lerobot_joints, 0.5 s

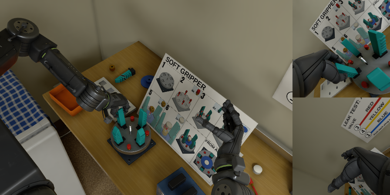R joints 8 53 3 116 107 -31 62, 514 -230 443, 17 97 17, 98 -15 -15, 81, tips 13 -10 103, 18 89 104, 3 90 105, -11 90 102, -24 88 86. L joints 79 38 -110 118 29 -73 93, 472 102 139, 1 6 -100, -100 5 -1, 19, tips 12 -24 104, 20 -55 105, 5 -55 105, -8 -36 47, -19 -36 42. Torso joints 919. Base. Camera 118 -403 998, 43 45 -78, 72 -69 0
{"right_j1.pos": 8.4, "right_j2.pos": 53.2, "right_j3.pos": 3.2, "right_j4.pos": 116.5, "right_j5.pos": 106.7, "right_j6.pos": -31.0, "right_j7.pos": 61.9, "right_grip.pos": 100, "right_thumb_x.pos": 12.5, "right_thumb_y.pos": -10.4, "right_thumb_z.pos": 103.3, "right_index_x.pos": 17.8, "right_index_y.pos": 89.0, "right_index_z.pos": 104.3, "right_middle_x.pos": 3.3, "right_middle_y.pos": 89.6, "right_middle_z.pos": 105.3, "right_ring_x.pos": -10.6, "right_ring_y.pos": 89.9, "right_ring_z.pos": 102.2, "right_little_x.pos": -23.6, "right_little_y.pos": 87.8, "right_little_z.pos": 85.8, "left_j1.pos": 78.6, "left_j2.pos": 38.3, "left_j3.pos": -109.7, "left_j4.pos": 118.2, "left_j5.pos": 28.8, "left_j6.pos": -73.3, "left_j7.pos": 93.4, "left_grip.pos": 23, "left_thumb_x.pos": 11.5, "left_thumb_y.pos": -23.6, "left_thumb_z.pos": 104.0, "left_index_x.pos": 19.6, "left_index_y.pos": -54.6, "left_index_z.pos": 105.5, "left_middle_x.pos": 4.8, "left_middle_y.pos": -54.8, "left_middle_z.pos": 105.2, "left_ring_x.pos": -8.3, "left_ring_y.pos": -35.9, "left_ring_z.pos": 46.8, "left_little_x.pos": -18.6, "left_little_y.pos": -35.5, "left_little_z.pos": 42.4, "t1.pos": 919.0, "forward.pos": 0.0, "left.pos": 0.0, "turn_left.pos": 0.0}

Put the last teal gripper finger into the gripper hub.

{"right_j1.pos": 8.4, "right_j2.pos": 53.3, "right_j3.pos": 3.2, "right_j4.pos": 116.5, "right_j5.pos": 106.8, "right_j6.pos": -31.0, "right_j7.pos": 61.9, "right_grip.pos": 100, "right_thumb_x.pos": 12.5, "right_thumb_y.pos": -10.3, "right_thumb_z.pos": 103.3, "right_index_x.pos": 17.8, "right_index_y.pos": 89.0, "right_index_z.pos": 104.3, "right_middle_x.pos": 3.3, "right_middle_y.pos": 89.6, "right_middle_z.pos": 105.3, "right_ring_x.pos": -10.6, "right_ring_y.pos": 89.9, "right_ring_z.pos": 102.2, "right_little_x.pos": -23.6, "right_little_y.pos": 87.8, "right_little_z.pos": 85.8, "left_j1.pos": 84.0, "left_j2.pos": 39.5, "left_j3.pos": -109.3, "left_j4.pos": 121.6, "left_j5.pos": 34.1, "left_j6.pos": -75.0, "left_j7.pos": 92.6, "left_grip.pos": 41, "left_thumb_x.pos": 11.9, "left_thumb_y.pos": -14.3, "left_thumb_z.pos": 104.2, "left_index_x.pos": 19.6, "left_index_y.pos": -63.9, "left_index_z.pos": 105.7, "left_middle_x.pos": 4.8, "left_middle_y.pos": -63.5, "left_middle_z.pos": 105.5, "left_ring_x.pos": -8.2, "left_ring_y.pos": -34.4, "left_ring_z.pos": 48.4, "left_little_x.pos": -18.3, "left_little_y.pos": -35.6, "left_little_z.pos": 42.3, "t1.pos": 919.0, "forward.pos": 0.0, "left.pos": -0.1, "turn_left.pos": 0.0}
